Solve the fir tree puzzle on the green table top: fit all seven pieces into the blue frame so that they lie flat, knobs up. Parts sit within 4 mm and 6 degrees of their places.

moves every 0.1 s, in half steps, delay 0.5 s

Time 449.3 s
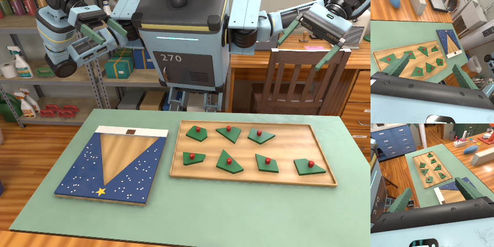C538 R443564444577550461462486408110e369602491 L573570410432563462433466565110e638562498

hold
B500499500
B500496501
B501492503
B501487504
B501483505
B502480506
B502477507
B502473508
B503470509
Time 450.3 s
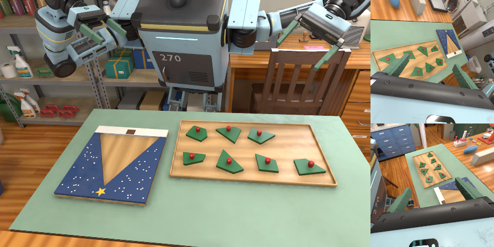C538 R442564444577550461463486408110e366602490 L571570411432562462432466565110e635562499

B503468510
B503466510
B503465510
B503464511
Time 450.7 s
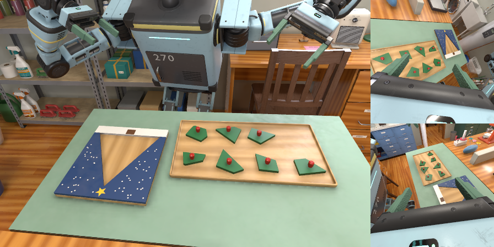C538 R434564445578550463465486407110e357602490 L565570414433562461431466564110e626562504

B504463512
B504462512
B503462511
B503463511
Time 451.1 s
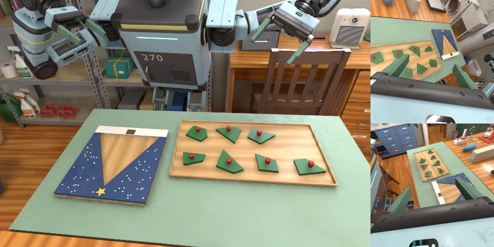C538 R422564445579550465467486406110e344602488 L554570419434562459429466562110e612562511

B503465511
B503466510
B503469509
B503471509
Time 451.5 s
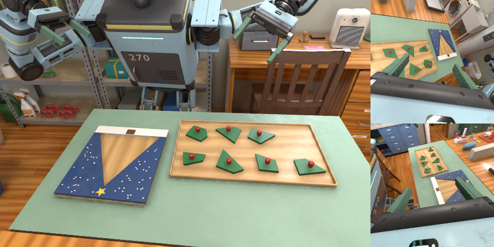C538 R409564446580550468471486405110e329602486 L541570424435562456427466559110e596562518

B503473509
B502476507
B501480506
B501484505
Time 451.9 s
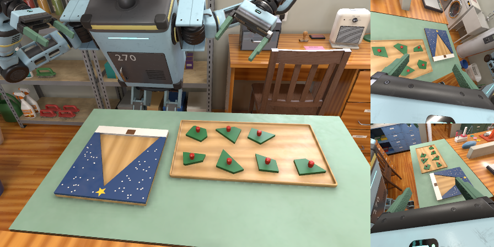C538 R397564446581550471474486404110e316602483 L529570428437563454425466557110e582562524

B501488504
B501491503
hold
hold
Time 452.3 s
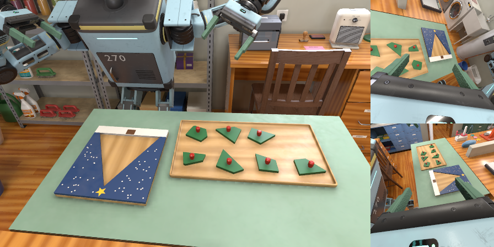C538 R388564445582550473476486404110e307603481 L521570431438563453424466555110e572562528

hold
hold
L500502498
L501508496504498501500e501504496
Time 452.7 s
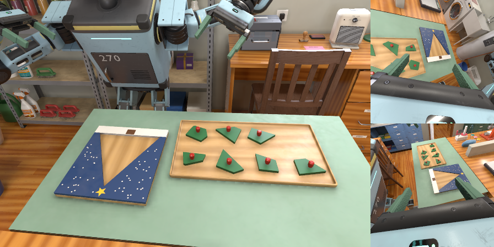C538 R384564445582550473477486404110e304603480 L517570433439563452423466554110e568562529

L509518491510494503500e504512487
L514528486515490504500e507522479
L518538481519486504500e509528475
L517548478525484503500e508528467
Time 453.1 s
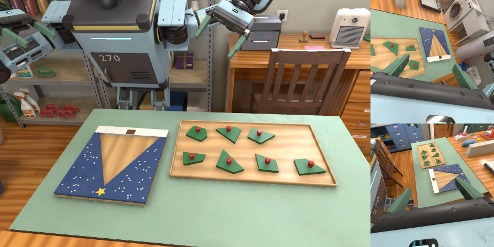C538 R384564445582550473477486404110e304603480 L518570433438563452423466554110e568562529

L517558474529482504500e507530459
L518568469533478504500e506536453
L516574468536474501500e503538445
L513580464540470497500e500538437
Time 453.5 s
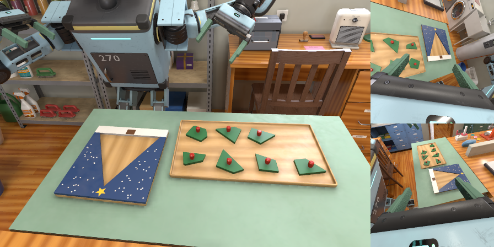C538 R384564445582550473477486404110e304602480 L520575430440565454421460546110e569567525

L509584460541468492500e495536430
L505586459541466490500
L503586459541462486500e485536421
Re500500500 L501582460540460479500e479528418
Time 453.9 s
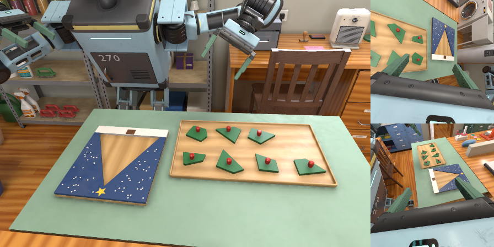C538 R384564445582550473477486404110e304603480 L524588424444573461417449523110e570574515

L498576458537458473500e473520417
L498568456534454467500e466512414
L498556456527452464500
L498542458519452459500
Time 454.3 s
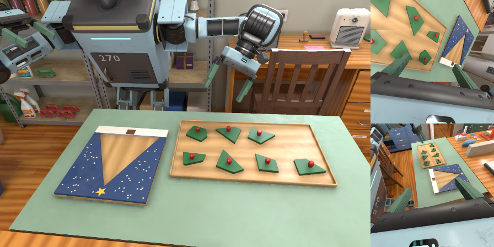C538 R384564445582550473477486404110e304602480 L526607415456586474414452485110e568582499

L498530458510452456500e454498425
L500516458504454453500e450490430
L501500460498456454500e449488436
L499490462490458455500e450486442
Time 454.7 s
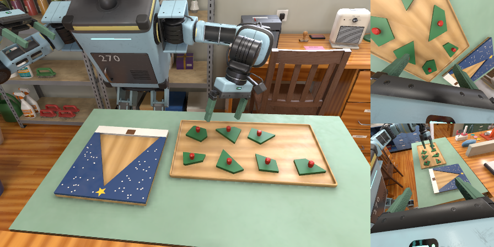C538 R384564445582550473477486404110e304602480 L525623406481598489418478447110e561586480

L499482464484460458500e451482448
L497474466483464460500e454482458
L496468470479470464500e456482461
L497468474480476468500e464484471
